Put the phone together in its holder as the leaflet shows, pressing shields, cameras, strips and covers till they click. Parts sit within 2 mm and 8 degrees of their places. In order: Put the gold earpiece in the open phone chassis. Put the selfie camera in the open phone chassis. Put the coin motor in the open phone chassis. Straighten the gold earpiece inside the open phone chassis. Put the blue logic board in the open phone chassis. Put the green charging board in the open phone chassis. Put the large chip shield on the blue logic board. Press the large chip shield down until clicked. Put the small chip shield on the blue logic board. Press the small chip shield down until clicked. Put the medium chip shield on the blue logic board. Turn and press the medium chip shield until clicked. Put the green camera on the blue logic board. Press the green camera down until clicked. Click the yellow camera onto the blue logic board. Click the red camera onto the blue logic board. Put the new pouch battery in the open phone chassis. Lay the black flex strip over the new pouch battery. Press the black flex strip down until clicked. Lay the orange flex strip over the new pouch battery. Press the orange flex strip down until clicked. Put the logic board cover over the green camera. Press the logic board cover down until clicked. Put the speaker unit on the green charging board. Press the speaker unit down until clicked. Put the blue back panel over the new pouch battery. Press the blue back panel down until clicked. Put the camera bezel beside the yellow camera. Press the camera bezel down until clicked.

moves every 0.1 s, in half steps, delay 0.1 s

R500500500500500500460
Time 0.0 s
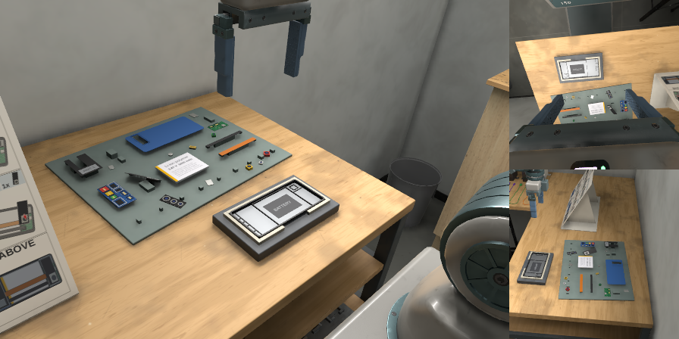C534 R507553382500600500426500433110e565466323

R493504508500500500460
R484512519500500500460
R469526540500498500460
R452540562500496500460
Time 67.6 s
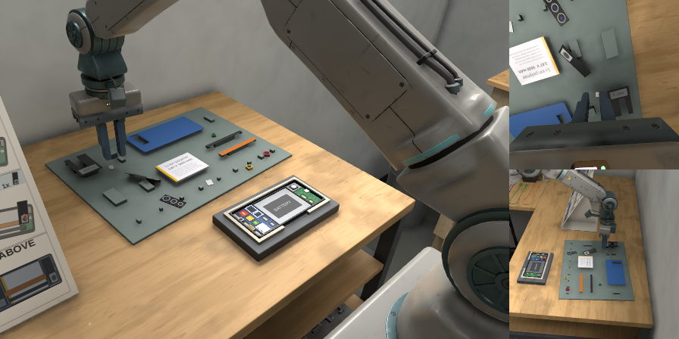C534 R440611418500600499418499442017e503513370

R491508507
hold
hold
R500512500500502500500
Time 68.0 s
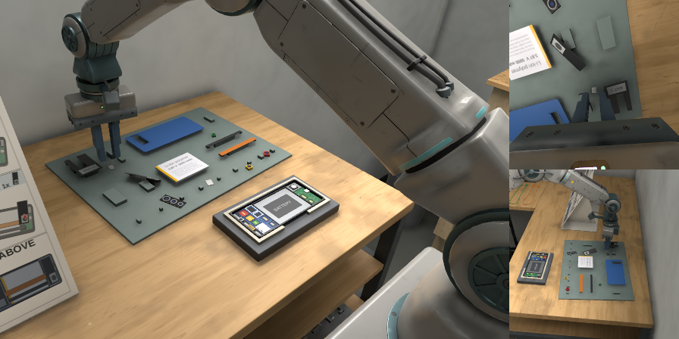C534 R439612419499600499418499443017e502514370

R501522498
R501526498
R500522500
R500514500
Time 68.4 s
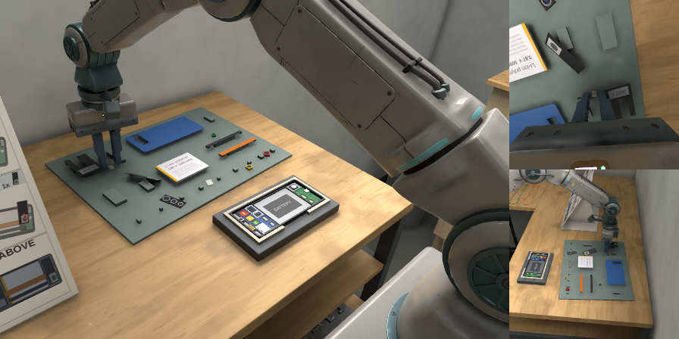C534 R439617419499600499418499443017e501517371

hold
hold
R500500500500500500491
hold
hold
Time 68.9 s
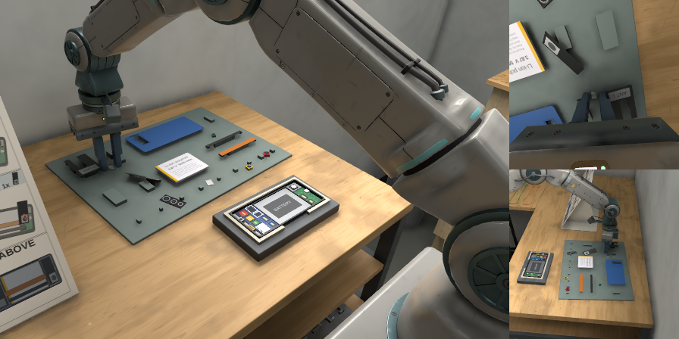C534 R439617419499600499418499443008e501517371

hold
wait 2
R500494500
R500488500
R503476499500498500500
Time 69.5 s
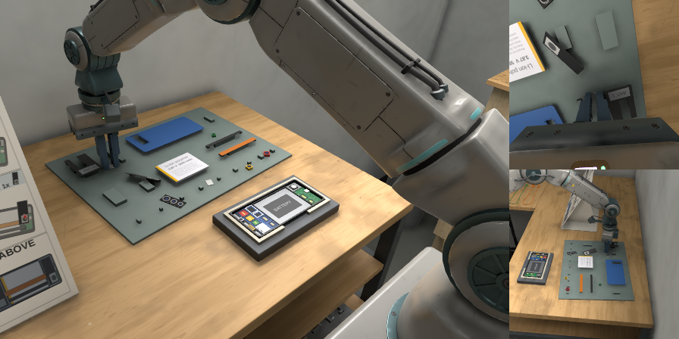C534 R439616419499600499418499443008e501516371

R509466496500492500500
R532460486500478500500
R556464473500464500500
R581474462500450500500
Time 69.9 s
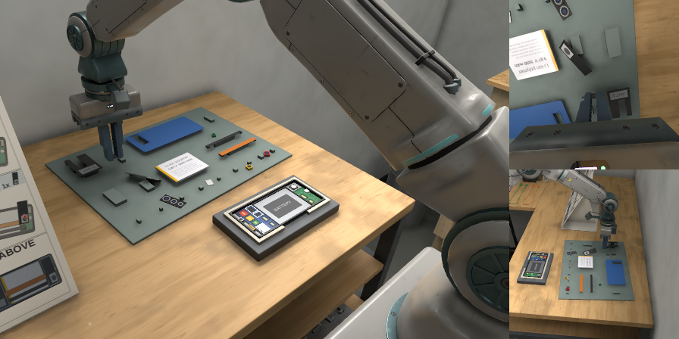C534 R445609416499600500427499431008e507507369

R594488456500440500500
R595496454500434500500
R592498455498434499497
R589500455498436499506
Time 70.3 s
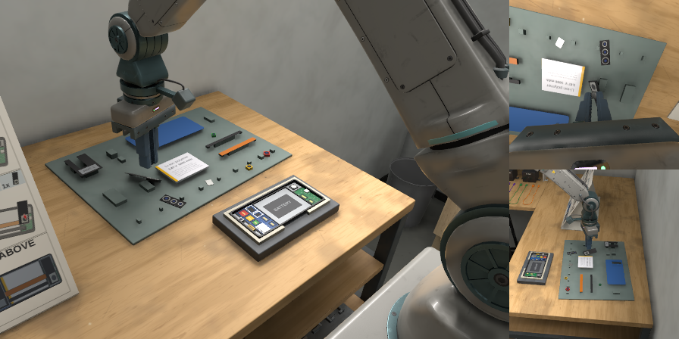C534 R465607406499600500467499406009e521492366

R587500456500436500500
R587500456501434498500
R587500456501434498500
R588500457498434499500
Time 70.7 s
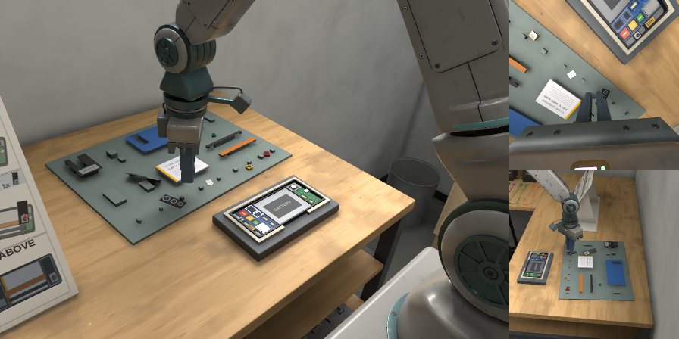C534 R484607397499600500515501401008e534483363

R592500455498436499500
R595504454500438500500
R590508454500442500500
R570516465500456500500
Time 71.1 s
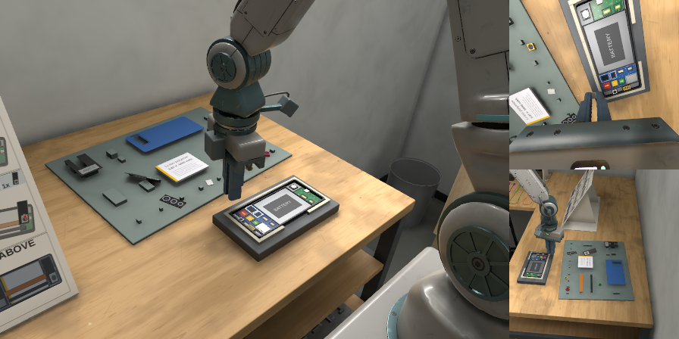C534 R504608387499600500557501418008e547477359

R546520478498472499500
R521516492498486499500
hold
R501502498
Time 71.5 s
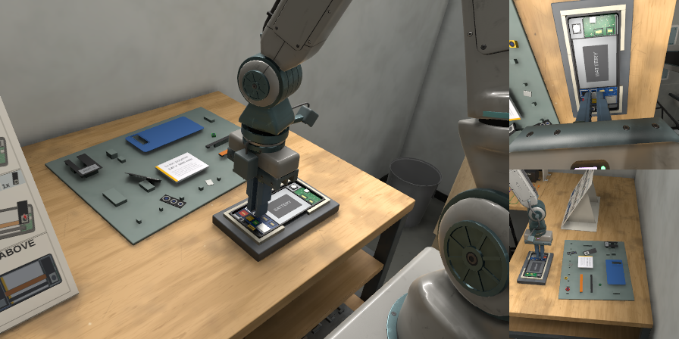C534 R510611385499600500568500427008e549477359

hold
R500500500
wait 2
R499502502
R499504502
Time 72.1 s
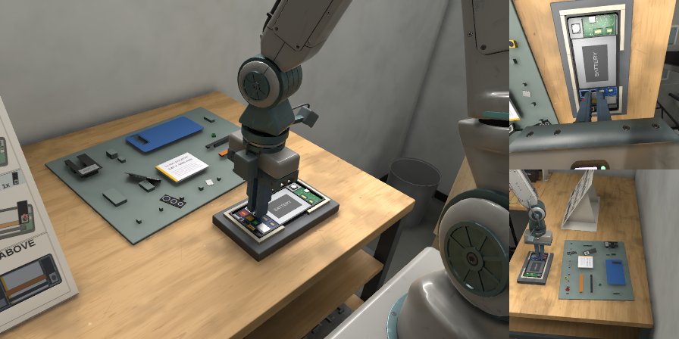C534 R510611385499600500568500426008e548477360

R500508500
R500508500
R500506500
R500502500502500501510
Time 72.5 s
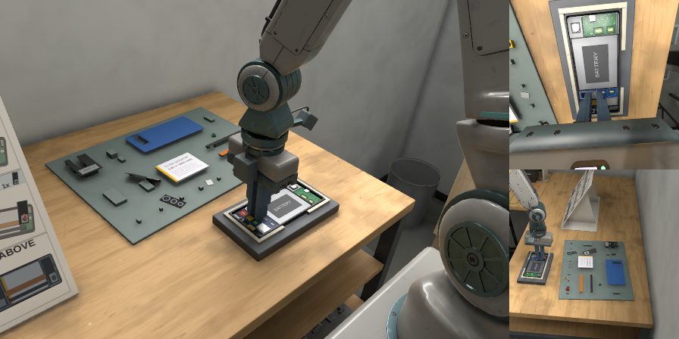C534 R510613385499600500568500426008e548478361

R500502500502500501506
R500500500
R500496500
R500492500
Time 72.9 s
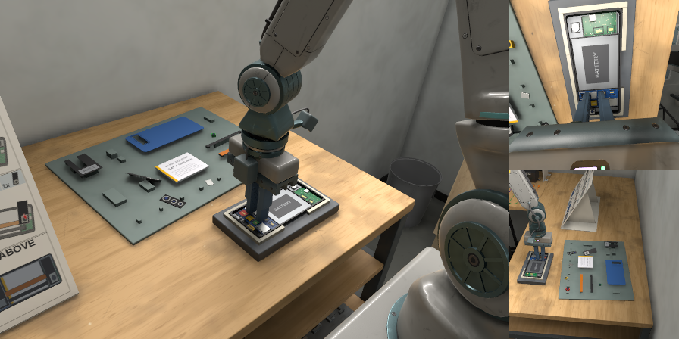C534 R510612385499600500568501426014e548477360

R502494501501500498500
R502498504
R502500504
hold
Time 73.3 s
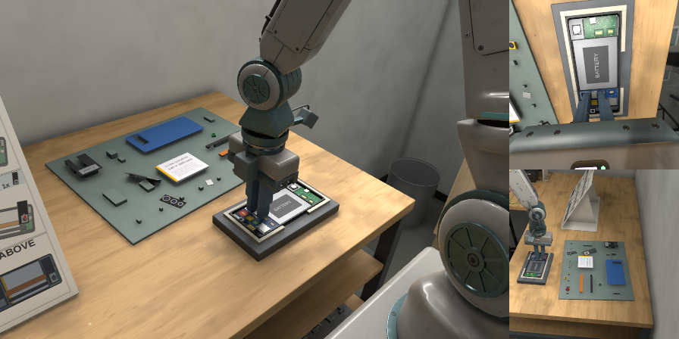C534 R510612385499600501568501426014e548477360

hold
R500500500500500500486
hold
hold
